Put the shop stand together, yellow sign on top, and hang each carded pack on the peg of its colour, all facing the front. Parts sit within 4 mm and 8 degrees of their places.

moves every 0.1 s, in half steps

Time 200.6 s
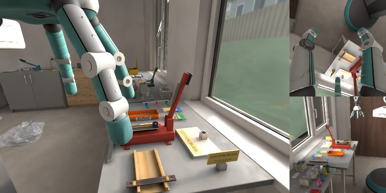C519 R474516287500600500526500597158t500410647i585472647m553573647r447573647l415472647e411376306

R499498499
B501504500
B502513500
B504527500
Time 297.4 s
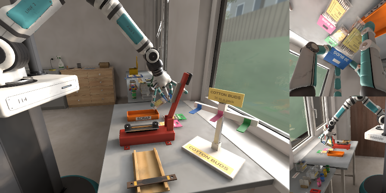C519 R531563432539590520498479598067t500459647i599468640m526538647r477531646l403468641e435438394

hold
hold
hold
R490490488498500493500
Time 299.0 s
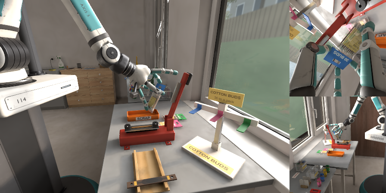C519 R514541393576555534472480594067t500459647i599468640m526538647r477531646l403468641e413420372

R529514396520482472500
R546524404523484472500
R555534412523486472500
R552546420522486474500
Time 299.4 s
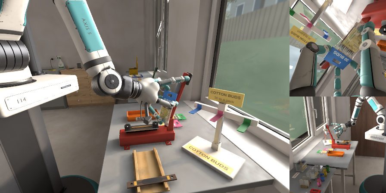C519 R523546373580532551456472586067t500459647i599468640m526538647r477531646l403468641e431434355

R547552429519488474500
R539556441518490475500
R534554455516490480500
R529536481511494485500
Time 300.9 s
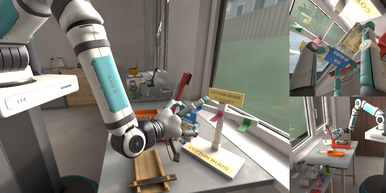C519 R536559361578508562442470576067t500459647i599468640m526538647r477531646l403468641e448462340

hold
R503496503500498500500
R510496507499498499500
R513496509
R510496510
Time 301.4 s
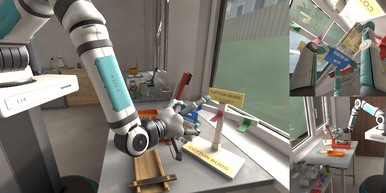C519 R539559363577508563442471576067t500459647i599468640m526538647r477531646l403468641e449463341

R509498508499500501500
R512500508
R513502509
R512502511
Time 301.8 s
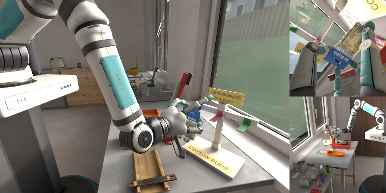C519 R541559365577509563442471576067t500459647i599468640m526538647r477531646l403468641e450463343

R513500512
R516498515
R516498515
R513498512
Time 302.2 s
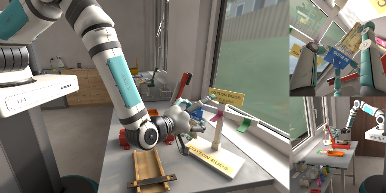C519 R545560368577509563442471576067t500459647i599468640m526538647r477531646l403468641e452464345

R509498505
hold
hold
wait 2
R496498499
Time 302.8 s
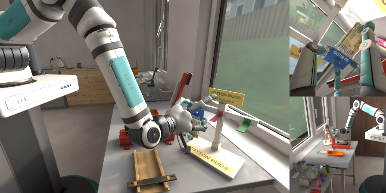C519 R546560369577509563442471576067t500459647i599468640m526538647r477531646l403468641e452465346

R496500499
hold
R499500499t500503500m497494499
R499500499t500501500i502500499m499498500
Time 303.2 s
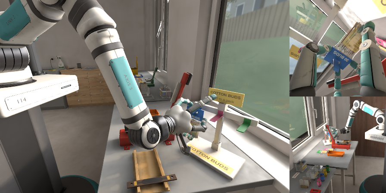C519 R546560369577509563442471576068t500458647i599468640m526538647r477531646l403468641e452465345

R499502499t500499500i501500500m500501500
Rm501501500r499501500
hold
Rt500499500i499500500m501501500r499502500
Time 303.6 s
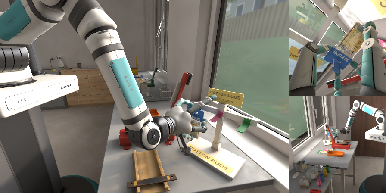C519 R546561368577509563442471576070t500457647i599468640m527539647r477531646l403468641e452466345

Rt500497500i499500501m502502500r498503500
Rt500493499i504498497m504505499r495507500l495498497
Ri509497493m503503499r495507500l490497493
R487496493t500496500i509497493m502501500l488496491
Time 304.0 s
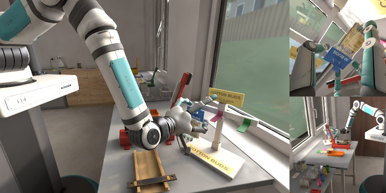C519 R546561368577509563442471576082t500451646i602467638m530543647r473537646l398467638e452466345

R475492485501500501500i509497493m500499500l490497492
R460478479509506508500t500498501i507498494m501500500r498503501
R444462478515514516500t500498500m500499500l497499497
R430448484521520525500
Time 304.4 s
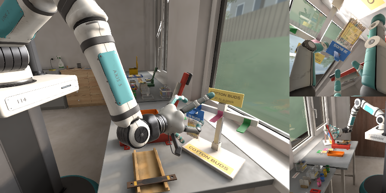C519 R538557365580510559448463577087t500449647i611464631m531542647r470541647l389464631e448458344

R423440491525524532500l498500498
R428440501524528536500i501500499
R438446508523530537500
R457452517518530539500
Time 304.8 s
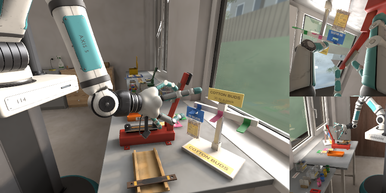C519 R523545364587523545477440576087t500448647i612464630m531542647r470541647l387464629e433437350

R474456522514530541500
R495452528510532539500i502499498
R512448534507534539500
R524444542507534537500
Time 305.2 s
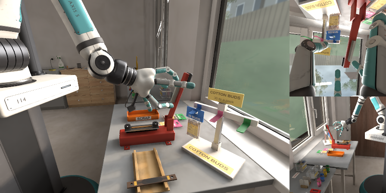C519 R522536369585545526514432572087t500448647i612464630m531542647r470541647l387464629e415422364

R529440549508534535500
R527440556510536534500
R525440561511538532500
R521448569512538534500
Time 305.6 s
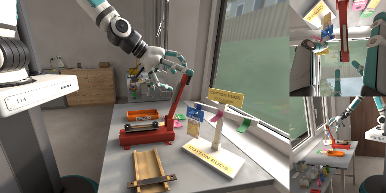C519 R528524381576564509549434558087t500448647i613463629m531542647r470541647l387464629e403417374

R518458572512540534500
R518476572511542532500
R521490569507542531500
R523508563507544528500
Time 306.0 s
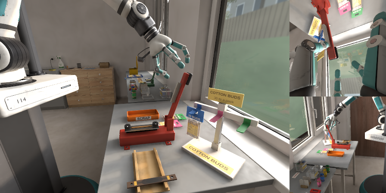C519 R532519396559581493578446533087t500448647i613463629m531542647r470541647l387464629e408419380

R526522560505546527500
R529538557505546524500
R530550553504548520500
R529562549505550515500
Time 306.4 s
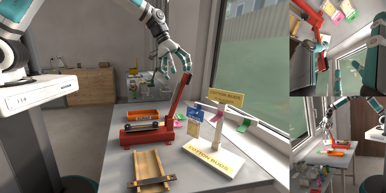C519 R538527409538590479592461500087t500448647i613463629m531542647r470541647l387464629e426430391

R529568549508550512500
R527574544510550512500
R525578540513548509500
R524580536516548507500
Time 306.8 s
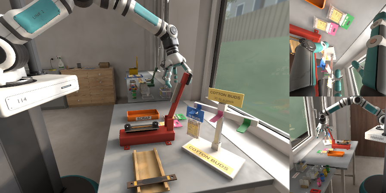C519 R544543419520595474588471463087t500448647i613463629m531542647r470541647l387464629e442449399

R522580535519548506500
R521582533520548505500
R519582529521548504500
R518580528523548505500
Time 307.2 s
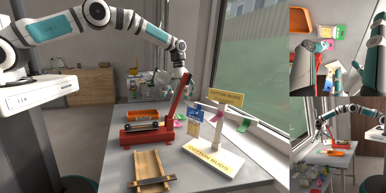C519 R549562427508598483570482430087t500448647i613463629m531542647r470541647l387464629e453469403

R516580523523546505500
R513578521521540504500
R509572517519534504500
R503556511513522504500
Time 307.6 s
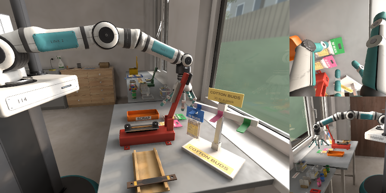C519 R552579432500600497545497411087t500448647i613463629m531542647r470541647l387464629e459488402

R499538504507508501500
R497518500
hold
hold
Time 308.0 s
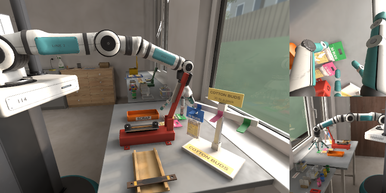C519 R552585433499600500541500409087t500448647i613463629m531542647r470541647l387464629e460494401

hold
R497498497
hold
R496498496
hold
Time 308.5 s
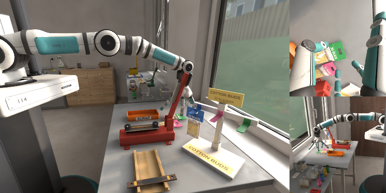C519 R552585433499600500542500409087t500448647i613463629m531542647r470541647l387464629e460493401

hold
hold
R496510499500502500500
R496522499
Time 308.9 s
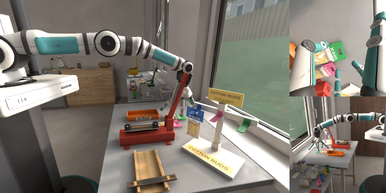C519 R552587433499600500541500409087t500448647i613463629m531542647r470541647l387464629e460494401

R497530500501502499500
R497530500500502497500
R496524499
R497516500t500502500m499498500r501498500
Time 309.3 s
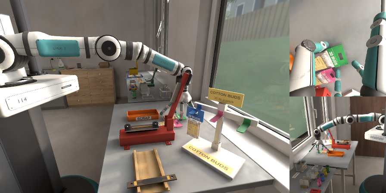C519 R552593433500600500540499408087t500448647i613463629m531542647r470541647l387464629e460498402

R497510497t500505500m496496500r504495500
R496510499t500508500m495493500r505493500
Rt500510500m493491500r507491500
R496502499t500511500m493490500r507491500
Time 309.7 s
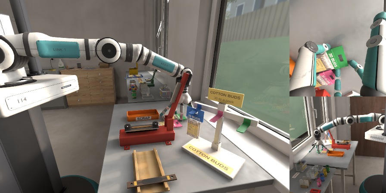C519 R552594433500600499540499408071t500456647i613463629m525534647r473537647l387464629e460500402

Rt500501499i499500501m499499499r501498499l501500501
Rt500503499i497501503m500500499r503496498l505501504
Ri495502505l506501505
Rt500506499i494502505m498498499r504494499l506502505
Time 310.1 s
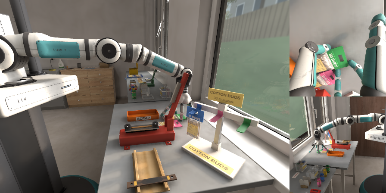C519 R552594433500600499540499408069t500457647i610464632m524532646r474537647l391465633e460501402

Ri495502505l506502505
Ri496501503l506502505
Ri495502503l506502504
Ri496501503r504493499l506502504
Ri495502503l506502504
Ri495502503
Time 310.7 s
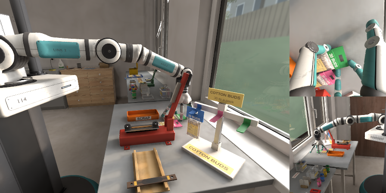C519 R552594433500600499540499408068t500457647i601467639m523531646r474537647l396466636e460501402

hold
hold
R499486499501502499500
R503466494500502497500
R515440487500500492500r503493499l505502504
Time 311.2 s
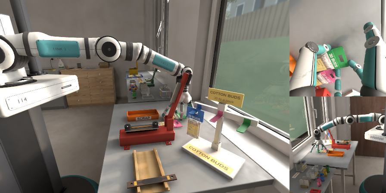C519 R553591433500600499539499408068t500457647i598468640m523531646r474537647l400467639e460498401

R526424478498500485500
R536412468496500480500
R541410462495500476500
R544408456493500475500m498500500l500500499
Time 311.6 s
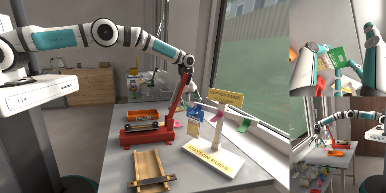C519 R561574426514599497538492408068t500457647i598468640m523531646r474537647l402468641e458482399

R541406456495500473500
R537406455495500473500l501500500
R532406451495500473500
R529406448495500473500
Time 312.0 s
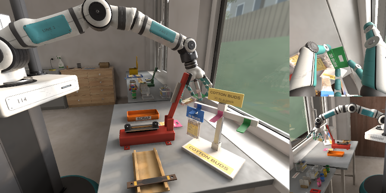C519 R570554417533594493536481409068t500457647i598468640m522532646r474536647l402468640e455466395

R527406448496498472500
R522406447495498470500
R518406443495498470500
R512408440496498469500
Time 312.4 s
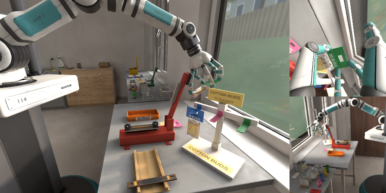C519 R576534405553584491532470410068t500457647i598468640m522532646r474536647l402468640e448452389

R508410436497496468500
R502412431497494468500
R496416425497494468500
R489424418499492466500
